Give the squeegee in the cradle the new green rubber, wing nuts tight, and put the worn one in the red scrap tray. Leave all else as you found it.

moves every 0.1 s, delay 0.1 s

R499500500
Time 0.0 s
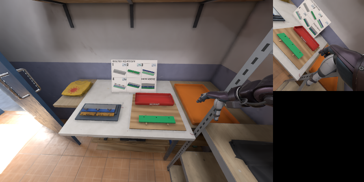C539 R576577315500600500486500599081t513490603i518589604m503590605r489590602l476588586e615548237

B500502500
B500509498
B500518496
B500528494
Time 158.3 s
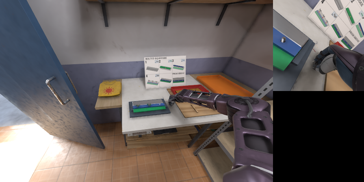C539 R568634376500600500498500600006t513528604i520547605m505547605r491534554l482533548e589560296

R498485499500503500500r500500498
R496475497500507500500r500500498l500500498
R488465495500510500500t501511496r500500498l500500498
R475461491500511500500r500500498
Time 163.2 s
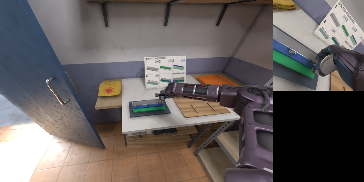C539 R544615366500600500503500600025t513521604i520558605m505558605r492534556l482533550e588549296

R499500499
R499501499
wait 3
Rt500499501i500502501
Rt499493502i499509502m499493495
Rt500482501i497520501m499482481
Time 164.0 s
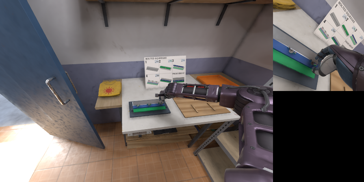C539 R544615366500600500504500600025t513520604i520558605m505558605r492534556l482533550e588549296

R500499499t500474499i496526498m500481468
Rt501476498i495521497m501488468
Rt500485497i495512497m501497479
Rm500498491
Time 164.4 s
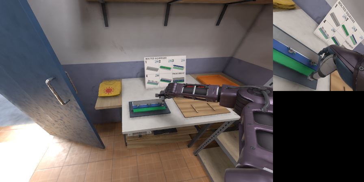C539 R544615366500600500504500600052t513496605i516585605m505538574r492534556l482533550e589549296

Rm500499495
Rm500499496
Rt500499500
hold
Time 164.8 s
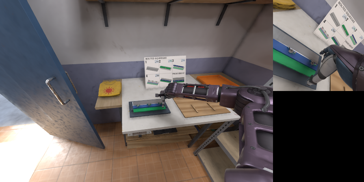C539 R544615366500600500504500600060t513490603i512589604m505537564r492534556l482533550e589549296

hold
R501501496500496499500t500510502i500493502
R504503492500491499500i500488502e508498493
R506505490500488500500
R506504490500489500500t500505500i500496500
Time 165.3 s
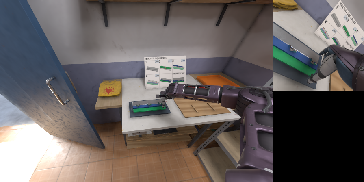C539 R545616365501600500498500600051t513496605i512582606m505536562r492534556l482533550e590549295

R504504493500493500500t500500499i500501500
Rt500505500i500496500m500500499r500500499l500500499
Rt500501500i500499500m500501500
Rt500506500i500496500m500500499
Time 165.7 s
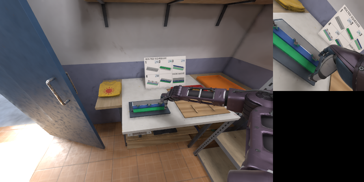C539 R547618362500600500488500599044t513500604i512578606m505536562r492534556l482533550e593550292

Rt500499500i500502500m500500501
R499502499t500499500r500500501l500500501
R499507499
R499510498
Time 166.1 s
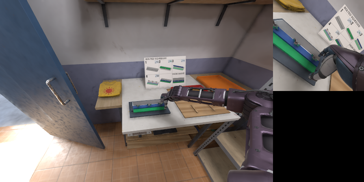C539 R547619362500600500488500599042t513502605i512577606m505536562r492534555l482533550e593550292

R499511498
R500508497
R503504495
R505501493
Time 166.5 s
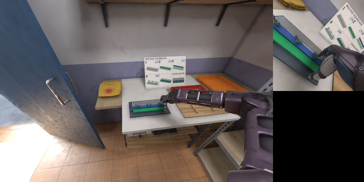C539 R547623362500600500488500599043t513502605i512577606m505537563r492534556l482533550e592552293

R505499491
R502499491
R500499490i500498500
R497500490
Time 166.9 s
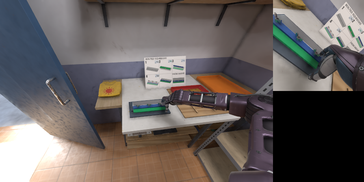C539 R549623359500600500488500599044t513502605i512581605m505537563r492534556l482533550e595553290

R495500491i501495500
R493499492
R492499494i501494500
R490499495
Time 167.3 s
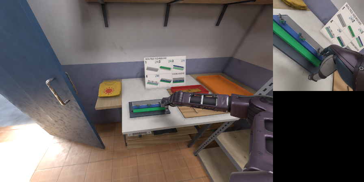C539 R547623356500600500488500599044t513501605i512580605m505537563r492534556l482533550e595553289

R489499497i501495501
R489499499i502496501
R489499501
R490499503
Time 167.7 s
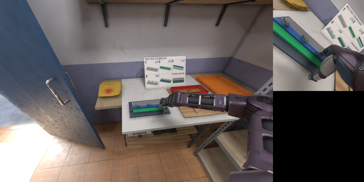C539 R544623356500600500489500599041t513501605i512574605m505537563r492534556l482533550e594553291

R491499505i502501500
R493500507i502503500e494497506
R495500508i502504500e492496507
R498500509i501505500e494496505
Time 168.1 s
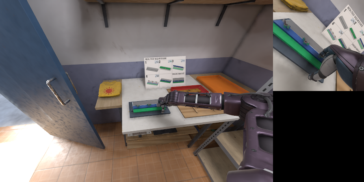C539 R542624358500600500488500599040t513501605i513572606m505537563r492534556l482533550e592553293

R501499509i501506500e497501503
R503499508i500506500e499499501
R505500507i500507499
R506500505i499508499
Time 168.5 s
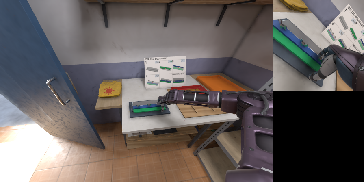C539 R543623361500600500488500599041t513501605i515574606m505537563r492534556l482533550e591552295

R508499504i499507499
R509499502i499506499
R510499500i498505499
R509499498
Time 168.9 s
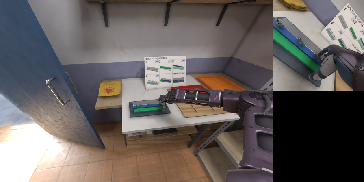C539 R545623362500600500487500599044t513501605i515579606m505537563r492534556l482533550e591551294

R509499496i498502499
R507500494i497499500
R506499492i497497500
R504499491i497495500
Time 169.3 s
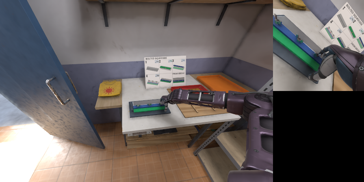C539 R548623361500600500487500599047t513501605i514584604m505537563r492534556l482533550e593552292

R502499490i497493501
R499499490i497492501
R496499490i498491501
R494500491i500491501
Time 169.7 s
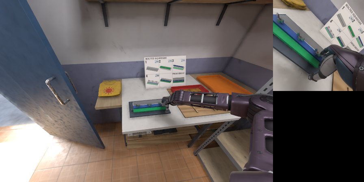C539 R549622358500600500488500599045t513501605i510582604m505537563r492534556l482533550e595552290

R492500493i501491501
R491499494
R490499496i502494501
R489499498
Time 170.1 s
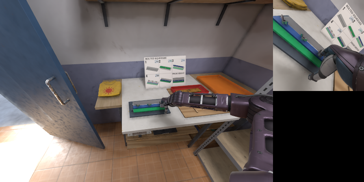C539 R546623356500600500488500599042t513501605i510575605m505537563r492534556l482533550e595552290

R489500500
R490500502i502499501
R491500504i503501501
R493500506i503503500
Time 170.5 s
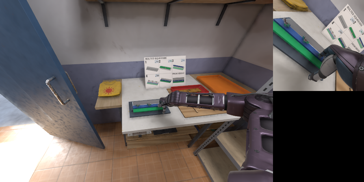C539 R543623356500600500488500599040t513501605i511572606m505537563r492534556l482533550e593552292

R494500508i503504500
R497500509i502505500
R500500509i502506500
R502499508i501507499
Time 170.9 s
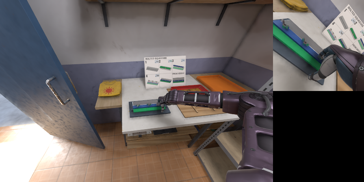C539 R542623359500600500488500599040t513501605i514572606m505537563r492534556l482533550e591552294

R504499507i500508499
R506499506i500509498
R508500504i499509498
R509500502i499507498
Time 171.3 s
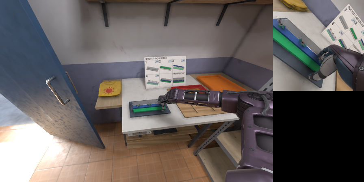C539 R544623362500600500487500599042t513501605i515576606m505537563r492534556l482533550e591552295

R509500500i497506499e504496496
R509499498
R509499497i498502500
R508500494i497499500
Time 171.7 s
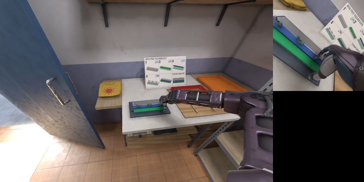C539 R547623362500600500487500599046t513501605i515583605m505537563r492534556l482533550e592552293

R506500492i497497500
R504499491i497495500
R502499490i497493501
R500499490i498492501
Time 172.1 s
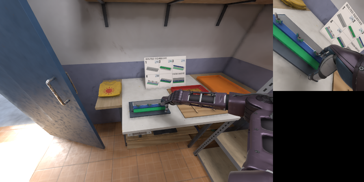C539 R549623359500600500488500599046t513501605i513583604m505537563r492534556l482533550e594552291

R497500490i499492501
R494500491i500491501
R492500492
R491499494i502492502
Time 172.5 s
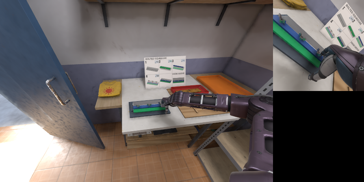C539 R548623357500600500488500599044t513501605i510580604m505537563r492534556l482533550e595553290

R490499495i502493502
R489500497i502494501
R490500499i502496501
R490500502i503498500
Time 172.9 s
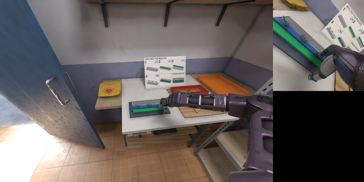C539 R545623356500600500488500599041t513501605i511573606m505537563r492534556l482533550e594553291

R491500504i503501500
R493500504i503503500
Ri502505500
Ri502506500
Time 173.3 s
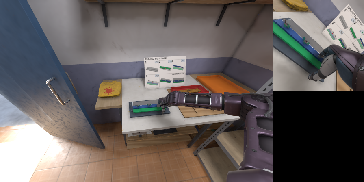C539 R542624357500600500488500599040t513501605i513571606m505537563r492534556l482533550e592553293

Ri501506499
Ri501506499
R498499500
R498499503i500506499
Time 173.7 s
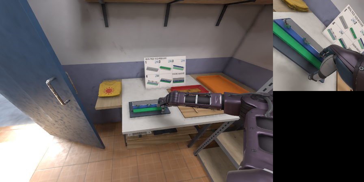C539 R542624357500600500488500599042t513501605i514575606m505537563r492534556l482533550e592553293

R497499506
R499500508i499505499
R501500508i499505499
R503500508
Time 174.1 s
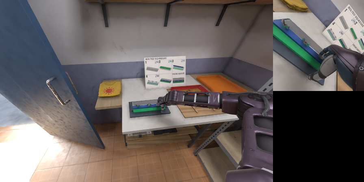C539 R542624359500600500488500599042t513501605i514575605m505537563r492534556l482533550e591553294

R505500507i499506499
R506500505i499507499
R508500503i498506500
R509500502
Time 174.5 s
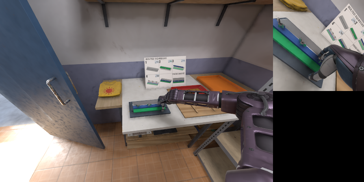C539 R544624362500600500487500599044t513501605i514579605m505537563r492534556l482533550e591553295

R510500500
R509500498i498500499
R508500496i498498499
R507500494i498497500
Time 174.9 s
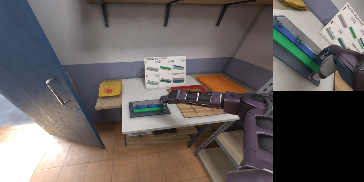C539 R547624362500600500487500599046t513501605i513582605m505537563r492534556l482533550e592553293

R506499492i498496500e506498494
R504499490i498495500e506498494
R502499489i498494501e505497494
R499500489i499494501
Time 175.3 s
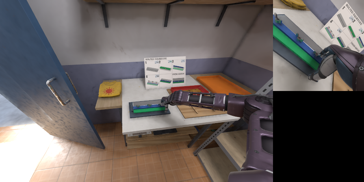C539 R549624359500600500488500599045t513501605i512582604m505537563r492534556l482533550e594553291

R497500490i500493501
R494499492i501492501
R492500493i502492501
R491500494i502492501
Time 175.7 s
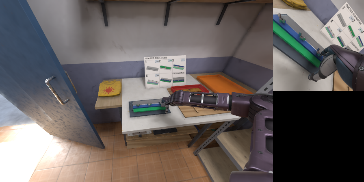C539 R548622357500600500488500599044t513501605i510579604m505537563r492534556l482533550e595551290

R490500495
R489500498
R489500500i503497501
R490500502i503499501
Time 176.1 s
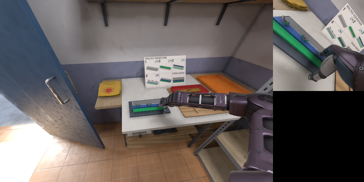C539 R545622356500600500488500599041t513501605i511573605m505537563r492534556l482533550e594551291

R491500504i503501501
R492500506i502503500
R494500508i501504500
R497500508i501505500
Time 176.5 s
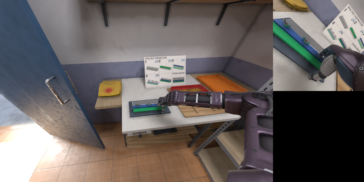C539 R542622358500600500488500599040t513501605i513572606m505537563r492534556l482533550e592552293

R499500509i501506500
R502500508i500507499
R504500507
R506500506i499509498
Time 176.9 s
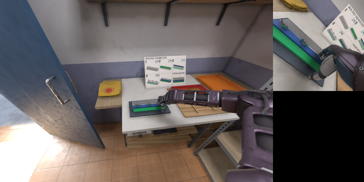C539 R542623361500600500488500599040t513501605i514572606m505537563r492534556l482533550e591552295

R508499504i499509498
R509500502i498507498
R509499501i498506499
R509500499
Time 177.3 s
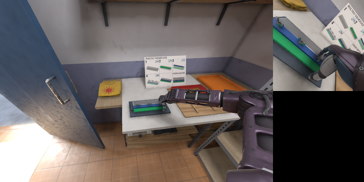C539 R545623362500600500487500599044t513501605i515579605m505537563r492534556l482533550e591552294

R509499497i497502500
R508500494i497499500
R506500492i497497500
R504500491i497495500
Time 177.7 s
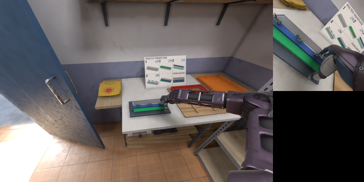C539 R548623361500600500487500599046t513501605i513584604m505537563r492534556l482533550e593552292

R502499490i498493501
R500499490i499492501
R498499490i500492501
R495499491i500491501
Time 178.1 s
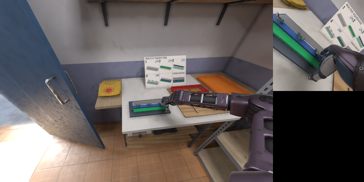C539 R549623358500600500488500599045t513501605i511582604m505537563r492534556l482533550e595552290

R493499492i501491501e500496500
R495497494i502490502
R499495496i502490502
R501491497i503490502
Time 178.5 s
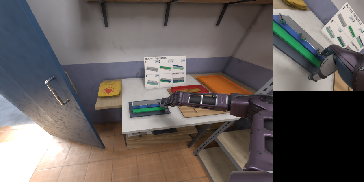C539 R547623356500600500488500599044t513501605i510580604m505537563r492534556l482533550e595552290

R499487498i503490501
R482485501i503492501
R461487505i503498500
R445493508i501504500
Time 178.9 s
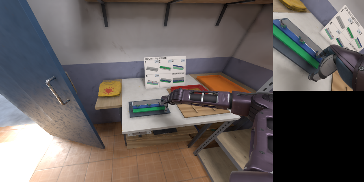C539 R544618357500600500488500599039t513501605i513570606m505537563r492534556l482533550e595550290

R442499509i499507500e462498532
R458501506e472499522
Ri499503499e486499510
R496499499
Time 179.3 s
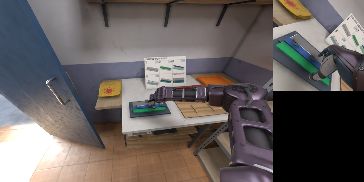C539 R526619360501600500488500599042t513501605i513576606m505537563r492534556l482533550e583550301

hold
Ri500501500
hold
hold
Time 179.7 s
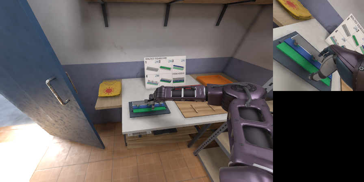C539 R526618360500600500488500599043t513501605i512577605m505537563r492534556l482533550e581550302

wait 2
R499505499
R499510499
R499512499
R500510498
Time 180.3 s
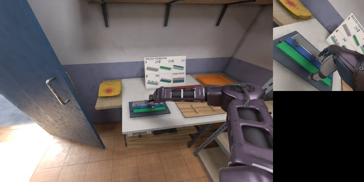C539 R526620360500600500488500599043t513501605i512577605m505537563r492534556l482533550e581551302

R503505496
R505502493
R505500491
R503499491
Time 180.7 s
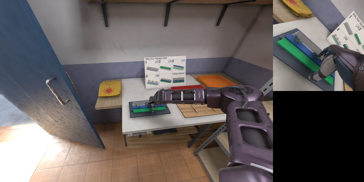C539 R527623359500600500488500599043t513501605i512577605m505537563r492534556l482533550e582552301

R501499491
R499499491
R497500490i500496501
R494500490i500495501
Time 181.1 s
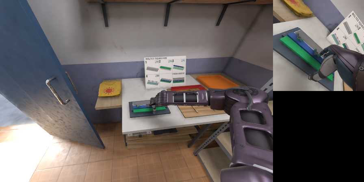C539 R528623356500600500488500599045t513501605i512581605m505537563r492534556l482533550e584552300

R492499492i501493501
R491499494i501492501
R490499496i502492501
R489500497
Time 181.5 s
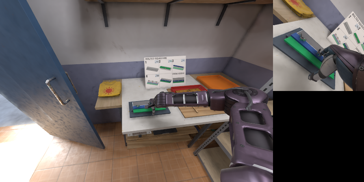C539 R526623353500600500489500599044t513501605i511580605m505537563r492534556l482533550e584553300

R488500499i503494501
R489500501
R491499504i503500500e494497504
R492500506i502502500e494496504
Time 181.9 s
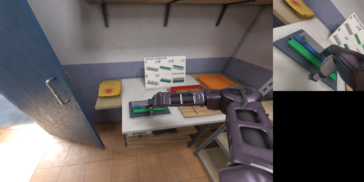C539 R522623353500600500488500599040t513501605i512572606m505537563r492534556l482533550e581553302

R495500508i502504500
R497500508i501506500
R500500508i501507500
R502499508i500507499
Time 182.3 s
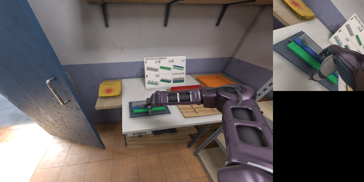C539 R521623356500600500488500599040t513501605i514572606m505537563r492534556l482533550e579553304

R504499508i499507499
R505499506i499508499
R507499505i499508499
R508500503i498507499
